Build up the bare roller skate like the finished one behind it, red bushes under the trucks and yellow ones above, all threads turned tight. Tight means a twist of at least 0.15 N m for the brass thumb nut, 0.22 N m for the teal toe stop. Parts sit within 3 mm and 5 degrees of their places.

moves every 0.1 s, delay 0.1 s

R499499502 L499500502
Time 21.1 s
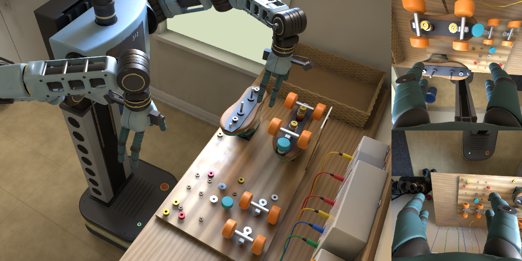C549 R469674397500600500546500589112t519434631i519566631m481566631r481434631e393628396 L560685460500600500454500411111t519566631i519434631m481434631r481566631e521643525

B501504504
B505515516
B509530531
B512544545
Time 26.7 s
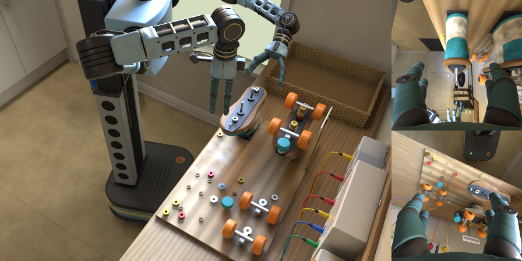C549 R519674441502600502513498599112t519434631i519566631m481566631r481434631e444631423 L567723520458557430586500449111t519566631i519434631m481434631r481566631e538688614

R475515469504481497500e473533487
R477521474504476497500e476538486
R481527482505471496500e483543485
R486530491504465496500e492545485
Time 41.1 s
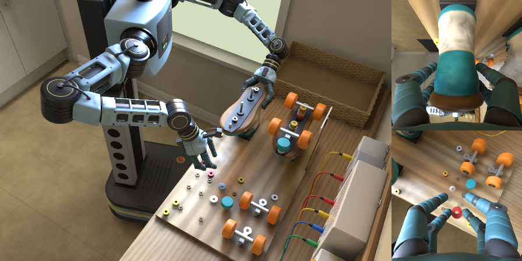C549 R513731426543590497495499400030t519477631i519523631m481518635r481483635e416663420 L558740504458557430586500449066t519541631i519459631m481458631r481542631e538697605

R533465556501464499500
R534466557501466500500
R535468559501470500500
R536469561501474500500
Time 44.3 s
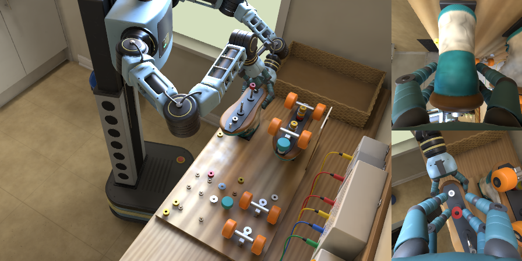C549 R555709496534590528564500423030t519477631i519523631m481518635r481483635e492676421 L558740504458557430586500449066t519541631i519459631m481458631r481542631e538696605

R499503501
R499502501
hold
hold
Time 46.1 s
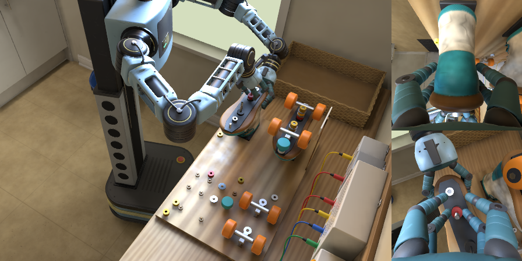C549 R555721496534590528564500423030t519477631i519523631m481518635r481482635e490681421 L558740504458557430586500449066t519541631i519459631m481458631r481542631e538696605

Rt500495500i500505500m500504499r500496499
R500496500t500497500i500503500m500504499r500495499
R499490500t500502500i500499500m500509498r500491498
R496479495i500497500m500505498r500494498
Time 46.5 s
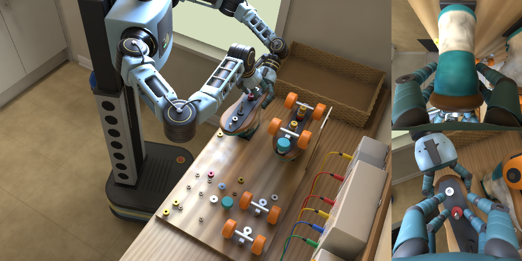C549 R555720496534590528564500423037t519474631i519526631m481522634r481478634e490681421 L558740504458557430586500449066t519541631i519459631m481458631r481542631e538696605

R490471488m500502498r500498498e490486492
R480466471500499500500m500498498r500501498e472483482
R469467456500498500500r500502498
R461473444500496500500m500498499r500502499
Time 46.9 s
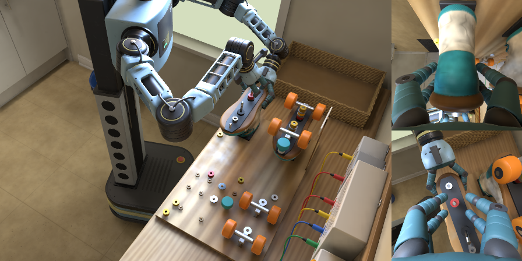C549 R551711491534590528564500423030t519477631i519523631m481525632r481475632e487677418 L558740504458557430586500449066t519541631i519459631m481458631r481542631e538696605

R457481439500496500500
R455493437500495501500
R456505437499496501500
R458521441499495501500
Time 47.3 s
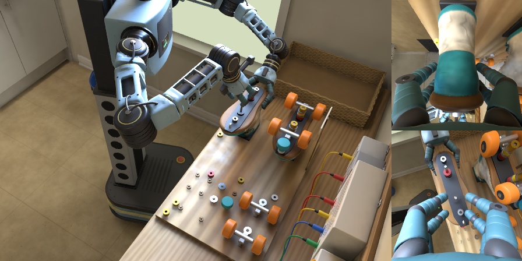C549 R539705473533589530567500426030t519477631i519523631m481524631r481476631e462673409 L558740504458557430586500449066t519541631i519459631m481458631r481542631e538696605

R462536447499495501500
R468551456500495501500e445491509
R474561464499496501500e462495508
R481569473499496501500
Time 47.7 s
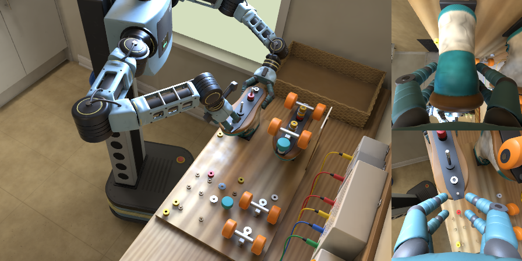C549 R525718453531589532572500430030t519477631i519523631m481524631r481477631e437669410 L558740504458557430586500449066t519541631i519459631m481458631r481542631e538696605

R486572480499496501500
R489572488499496501500
R492568493499497500500
R495557497
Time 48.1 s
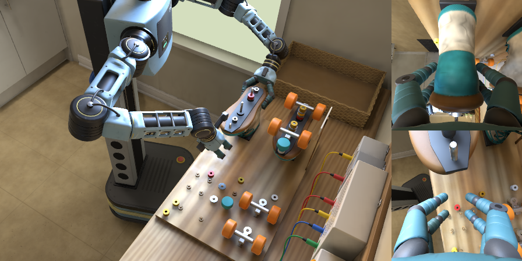C549 R520742446529590533575501434030t519477631i519523631m481524631r481477631e433669411 L558740504458557430586500449066t519541631i519459631m481458631r481542631e538696605

R497544499
R498526500499499500500
R499512501
R499503501
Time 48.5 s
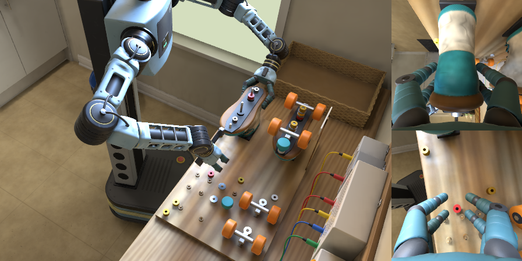C549 R519757445528590533576500435030t519477631i519523631m481524631r481477631e438671410 L558740504458557430586500449066t519541631i519459631m481458631r481542631e538696605

hold
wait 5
R500498502
hold
hold
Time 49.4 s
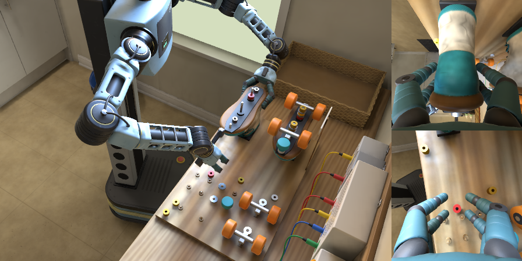C549 R519757445528590533576500435030t519477631i519523631m481524631r481477631e438672410 L558740504458557430586500449066t519541631i519459631m481458631r481542631e538696605

R500499501
hold
hold
R500510501
R500521501500501500500
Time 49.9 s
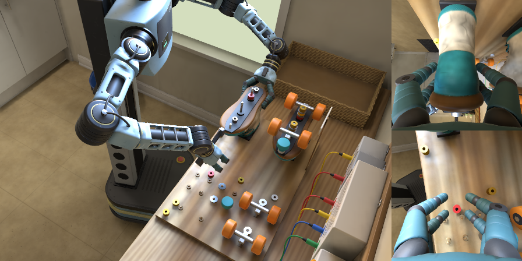C549 R520757445528590533576500435030t519477631i519523631m481524631r481477631e438672410 L558740504458557430586500449066t519541631i519459631m481458631r481542631e538696605

R500529501
R499529501
R499523501500500499500
R499516501
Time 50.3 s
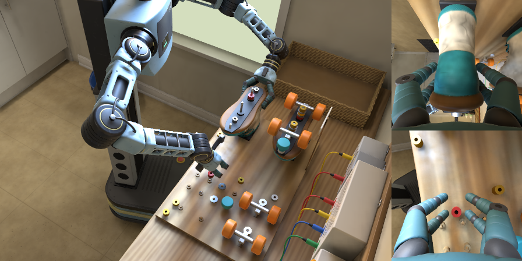C549 R520765445528590533576500434030t519477631i519523631m481524631r481477631e442674409 L558740504458557430586500449066t519541631i519459631m481458631r481542631e538696605

R499509501
hold
hold
hold
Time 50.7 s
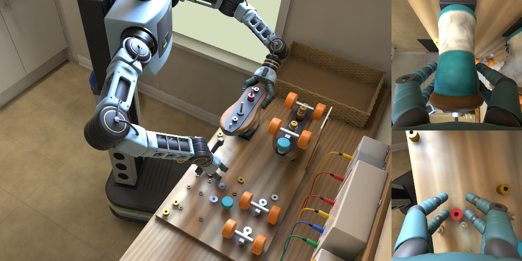C549 R520770445529590533576500435030t519477631i519523631m481524631r481477631e444676409 L558740504458557430586500449066t519541631i519459631m481458631r481542631e538696605

Rm500497501r500501500
Rr500503501
Rm500497501
Rm500497501
hold
Rm500497501
Rm500497501r500502500
Rm500497501
hold
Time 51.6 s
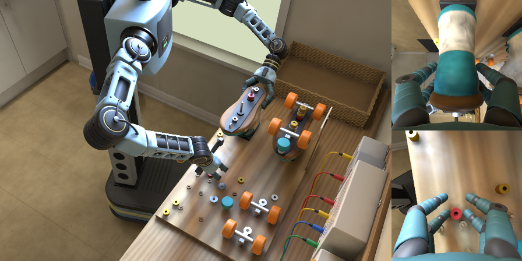C549 R520769445529590533576499435030t519477631i519523631m481521633r481480632e444676409 L558740504458557430586500449066t519541631i519459631m481458631r481542631e538696605

hold
hold
R499501502
R499500502
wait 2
Rm500499499r500504500
Rm500492498
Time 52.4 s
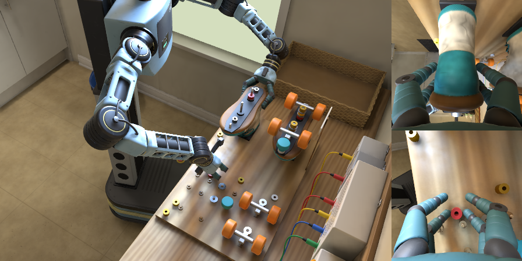C549 R520769445529590533576499435030t519477631i519523631m481521634r481480632e444676409 L558740504458557430586500449066t519541631i519459631m481458631r481542631e538696605

Rr500505500
R499500502r500505500
hold
Rr500506499
Rm500494498
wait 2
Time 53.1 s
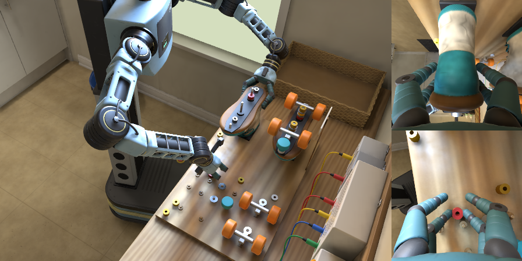C549 R520769445529590533576500435030t519477631i519523631m481519633r481484633e444676409 L558740504458557430586500449066t519541631i519459631m481458631r481542631e538696605

R499496501
R499489501
R500474501
R500457502
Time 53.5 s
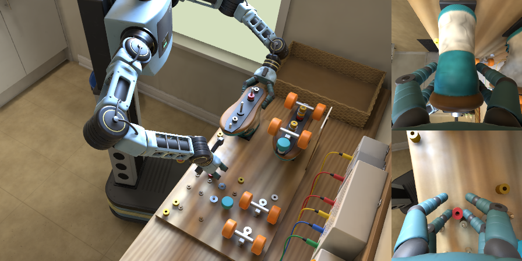C549 R520768445529590533576500435030t519477631i519523631m481519633r481484633e443675409 L558740504458557430586500449066t519541631i519459631m481458631r481542631e538696605

R501440503
R502429504e477487505
R504423507
R506421510
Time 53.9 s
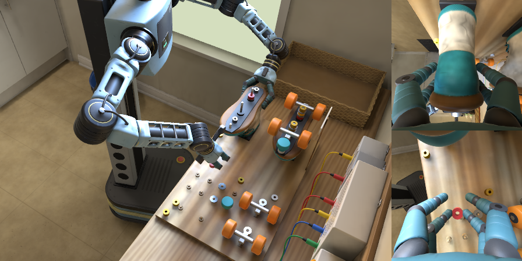C549 R520751445529590533575499434030t519477631i519523631m481518633r481484633e436670410 L558740504458557430586500449066t519541631i519459631m481458631r481542631e538696605

R508422514
R512424519
R517427526
R522432534
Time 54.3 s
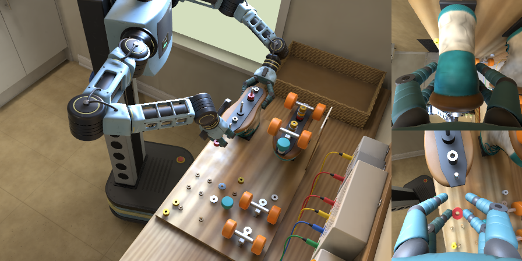C549 R523725449529590533575499434030t519477631i519523631m481518633r481484633e433668411 L558740504458557430586500449066t519541631i519459631m481458631r481542631e538697605

R529444544
R535458552e574510495
R539478557e579509501
R538494557e574507508
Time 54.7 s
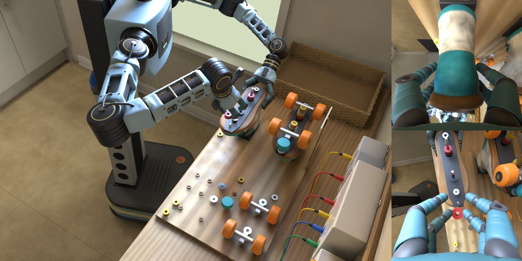C549 R532705462529590533576500435030t519477631i519523631m481518633r481484633e450671409 L558740504458557430586500449066t519541631i519459631m481458631r481542631e538697605

R529507546
R519512532
R509512517
R503509507
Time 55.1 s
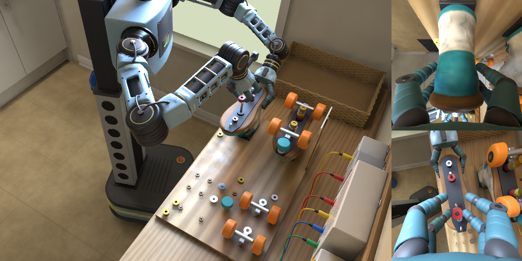C549 R543705477528590533576500435030t519477631i519523631m481518633r481484633e471674411 L558740504458557430586500449066t519541631i519459631m481458631r481542631e538696605

R500506502
hold
hold
R499499501
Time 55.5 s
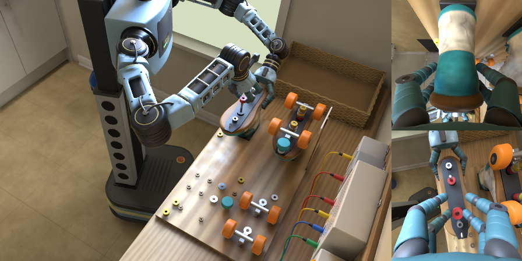C549 R544708479529590533576500435030t519477631i519523631m481518633r481484633e472675411 L558740504458557430586500449066t519541631i519459631m481458631r481542631e538696605

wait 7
R498500501
hold
hold
hold
R499502501
R498504501
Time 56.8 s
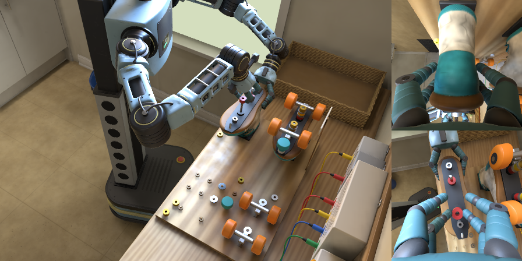C549 R544708479529590533576500435030t519477631i519523631m481518633r481484633e472675411 L558740504458557430586500449066t519541631i519459631m481458631r481542631e538696605

R498506501
R498506501
R499505501
R499504501
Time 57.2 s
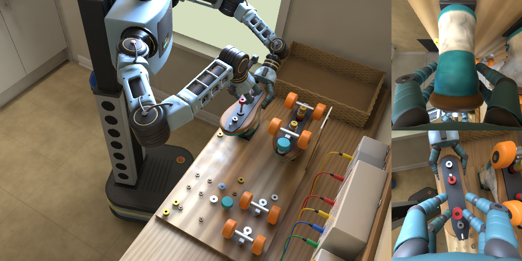C549 R544710479529590533576500435030t519477631i519523631m481518633r481484633e471675411 L558740504458557430586500449066t519541631i519459631m481458631r481542631e538696605

hold
hold
hold
R499508501
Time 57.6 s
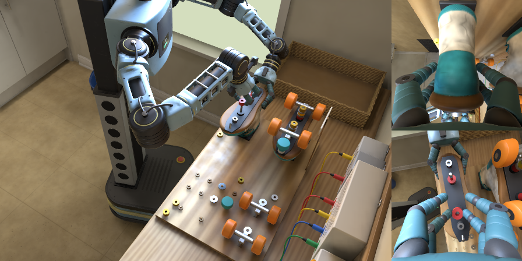C549 R544711479529590533576500435030t519477631i519523631m481518633r481484633e471675411 L558740504458557430586500449066t519541631i519459631m481458631r481542631e538696605

R499517501
R499523501
R499524501
R499519501
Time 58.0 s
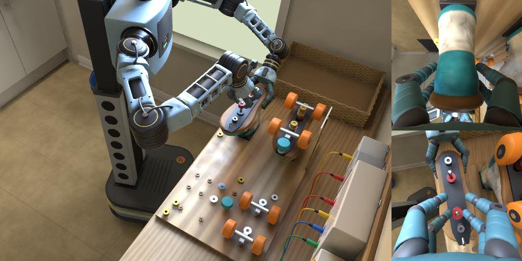C549 R544716479529590533576500435030t519477631i519523631m481518633r481484633e470677411 L558740504458557430586500449066t519541631i519459631m481458631r481542631e538696605

R499513501
R499507500
hold
hold
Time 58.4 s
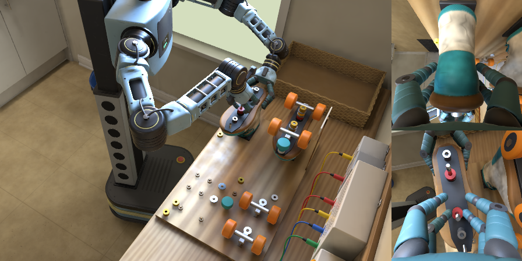C549 R544721479529590533576500435030t519477631i519523631m481518633r481484633e470678411 L558740504458557430586500449066t519541631i519459631m481458631r481542631e538696605

hold
R499500501m500496499r500504499
Rm500498500r500501500
Rt500499500i500501500m500501500r500499500
Rt500498500i500502500m500503500r500497500
Rt500501500i500499500
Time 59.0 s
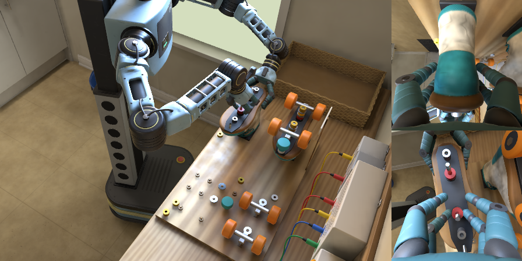C549 R544721479529590533576500435031t519477631i519523631m481520633r481483633e470678411 L558740504458557430586500449066t519541631i519459631m481458631r481542631e538696605

Ri500498500
Rm500504499r500493499
Rm500502498r500495498
R499498501
R499494501m500499499r500500499
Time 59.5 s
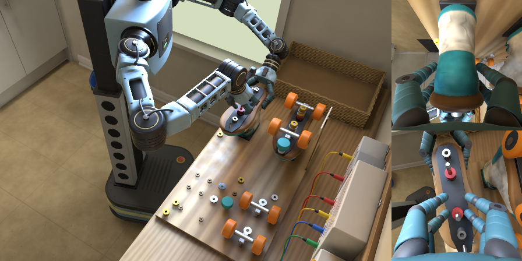C549 R544721479529590533576500435028t519478631i519522631m481523632r481478632e470678411 L558740504458557430586500449066t519541631i519459631m481458631r481542631e538696605

R499488500 Lt500471495i500543487m500544487r500457487
R500476494500502500500
R500468483500506501500
R502478463499513501500
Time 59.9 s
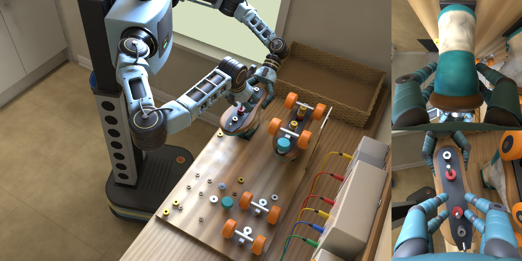C549 R544718479529590533575500434028t519478631i519522631m481523631r481477631e470677411 L558740504458557430586500449066t519541631i519459631m481458631r481542631e538696605

R503498445498520502500
R504520434498526502500
R504532433498530502500
R504540436498532503500
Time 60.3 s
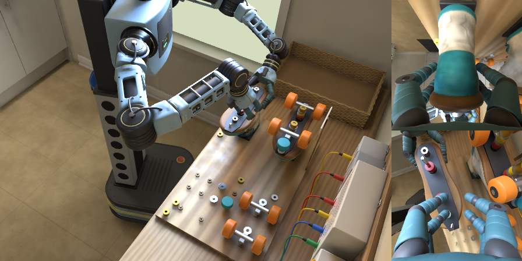C549 R545715463533591526561500421028t519478631i519522631m481522631r481478631e462675409 L558740504458557430586500449066t519541631i519459631m481458631r481542631e538696605

R505544440498533503500
R506548443498534503500
R508552446498534503500
R511556451498532503500
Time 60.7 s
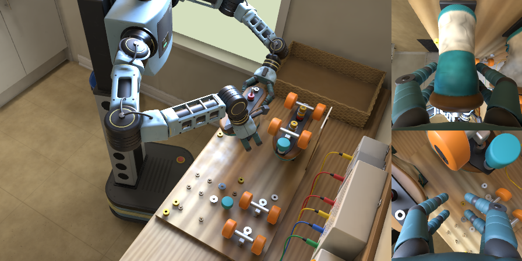C549 R547729441537592512528501404028t519478631i519522631m481522631r481478631e455676409 L558740504458557430586500449066t519541631i519459631m481458631r481542631e538696605

R515559456499529503500
R525560466499525502500e534519506
R534557475499520501500
R538545485499513501500
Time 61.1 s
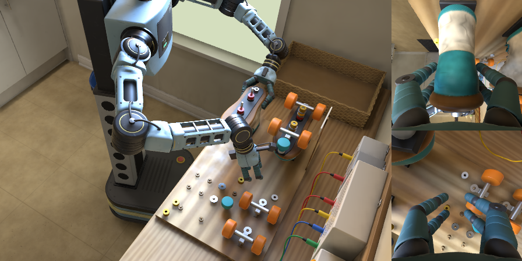C549 R552749425535594499493501400028t519478631i519522631m481522631r481478631e460681409 L558740504458557430586500449066t519541631i519459631m481458631r481542631e538696605

R535531491
R526519497
R517510499
R508505501
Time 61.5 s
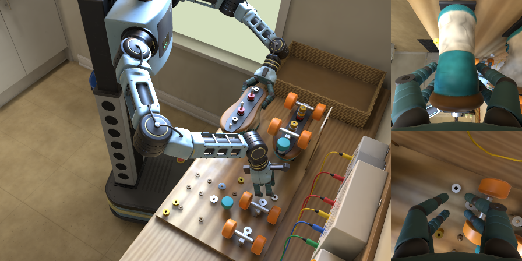C549 R564762420533594495481501402028t519478631i519522631m481522631r481478631e473687413 L558740504458557430586500449066t519541631i519459631m481458631r481542631e538696605

R503501501499500499500
hold
hold
hold
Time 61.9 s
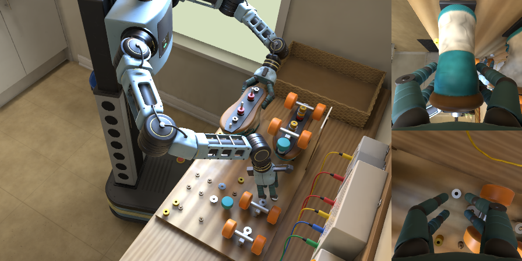C549 R566763420533594494481500402028t519478631i519522631m481522631r481478631e475688414 L558740504458557430586500449066t519541631i519459631m481458631r481542631e538696605

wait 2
R508504500t500499500i500501500m500501500r500499500
R517510498
R523514497
R523514498
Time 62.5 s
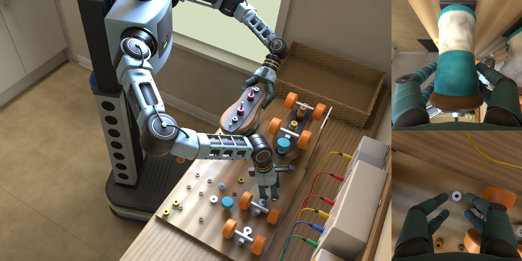C549 R568764419533594494481500402029t519477631i519522631m481523631r481477631e477689415 L558740504458557430586500449066t519541631i519459631m481458631r481542631e538696605

R517512498499500499500
R511510499
hold
hold
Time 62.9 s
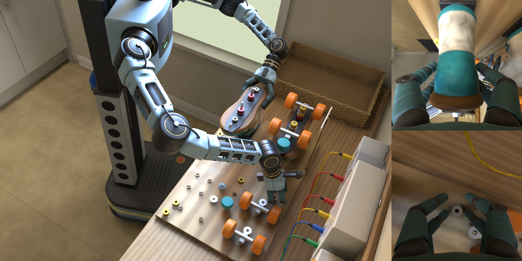C549 R575769418533594494481500402030t519477631i519523631m481523631r481477631e484692420 L558740504458557430586500449066t519541631i519459631m481458631r481542631e538696605

R499500501
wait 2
Rm500497501r500502500
Rr500503501
Rm500497501
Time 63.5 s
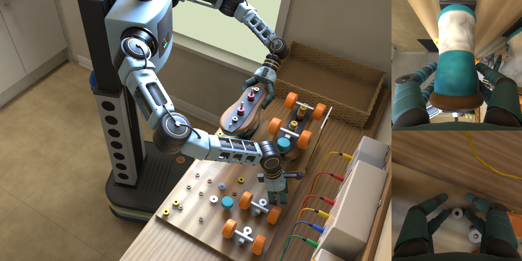C549 R576770418534594494481500402030t519477631i519523631m481523632r481477631e484693420 L558740504458557430586500449066t519541631i519459631m481458631r481542631e538696605

Rm500497501
Rm500497501
hold
Rm500496501r500501500
Rm500495500
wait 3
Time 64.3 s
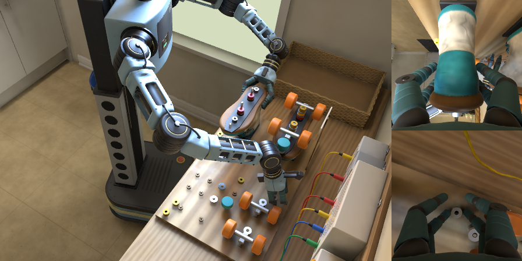C549 R575769418534594493481499402030t519477631i519523631m481521634r481480632e484692420 L558740504458557430586500449066t519541631i519459631m481458631r481542631e538696605

hold
R500500502
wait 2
Rm500499499r500504500
Rm500492498
Rr500505500
Rm500492498r500505500
Rr500505499
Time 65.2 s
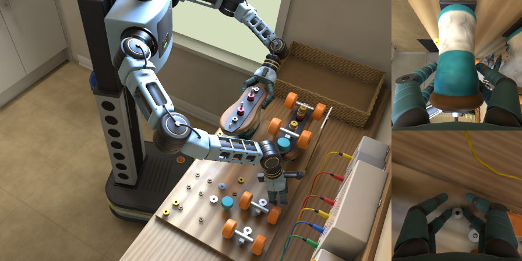C549 R576770418534594493482500402030t519477631i519523631m481519633r481483633e484692420 L558740504458557430586500449066t519541631i519459631m481458631r481542631e538696605

Rr500506499
hold
hold
hold
R496495501
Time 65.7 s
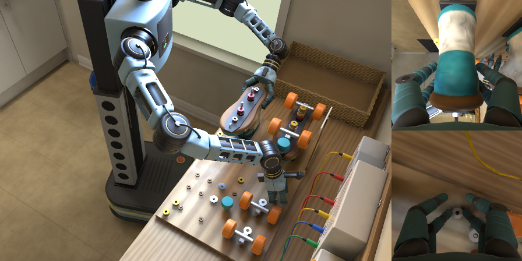C549 R576770418534594494482500402030t519477631i519523631m481519633r481484633e484692420 L558740504458557430586500449066t519541631i519459631m481458631r481542631e538696605

R491490502
R479482504
R467476507
R458472509
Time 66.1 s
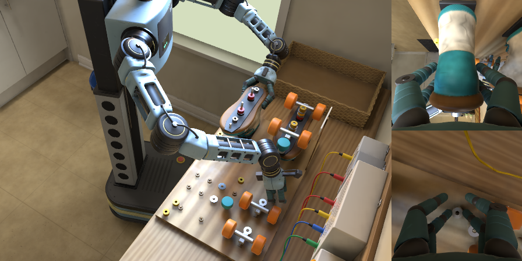C549 R573767419534594493482500402030t519477631i519523631m481519633r481483633e481691418 L558740504458557430586500449066t519541631i519459631m481458631r481542631e538696605

R454468510500499500500
R451462513501492500500
R451454518501484501500
R456448526501475501500
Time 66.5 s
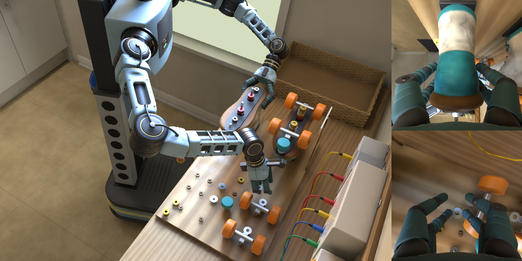C549 R559757422535594494483500401030t519477631i519523631m481519633r481483633e467684411 L558740504458557430586500449066t519541631i519459631m481458631r481542631e538696605

R464444534500468501500
R472444541500463501500
R476446545500460501500
R478448549501459501500
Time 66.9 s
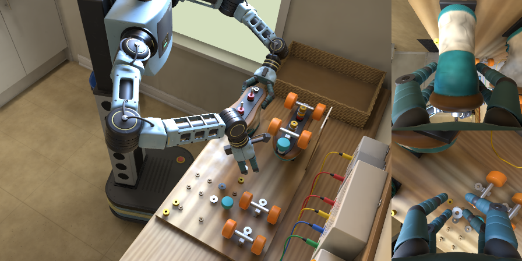C549 R546739432535594505516499401030t519477631i519523631m481519633r481483633e453676409 L558740504458557430586500449066t519541631i519459631m481458631r481542631e538696605

R479450551501460501500
R480452553501463501500
R480457553501467501500
R483470546500475501500
